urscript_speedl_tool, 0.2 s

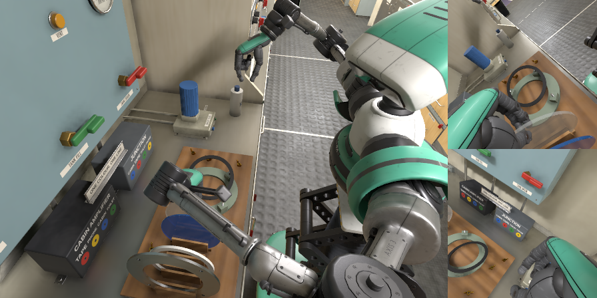R 88 402 781, 0 97 -24, -100 0 -3, 9, tips 15 30 124, 15 63 126, 7 44 75, -10 40 66, -21 39 59. L -56 560 405, 0 100 0, -18 0 -98, 0, tips 15 -39 123, 23 -53 125, 6 -53 125, -10 -40 61, -21 -40 55. Base. Camera 722, 3 68 74, 100 -4 0

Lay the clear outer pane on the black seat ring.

speedl(in_tool([0.000, 0.000, 0.000, 0.00, 0.00, 0.00]), a=5) # right
rq_move(231) # right
set_thumb([0.000, 0.000, 0.000]) # right
set_index([0.000, 0.000, 0.000]) # right
set_middle([0.000, 0.000, 0.000]) # right
set_ring([0.000, 0.000, 0.000]) # right
set_little([0.000, 0.000, 0.000]) # right
speedl(in_tool([0.001, 0.002, -0.127, 0.00, 0.00, 0.00]), a=5) # left
rq_move(255) # left
set_thumb([0.000, 0.000, 0.000]) # left
set_index([0.000, 0.000, 0.000]) # left
set_middle([0.000, 0.000, 0.000]) # left
set_ring([0.000, 0.000, -0.013]) # left
set_little([-0.002, 0.002, -0.006]) # left
set_base([0.000, 0.000, 0.00])
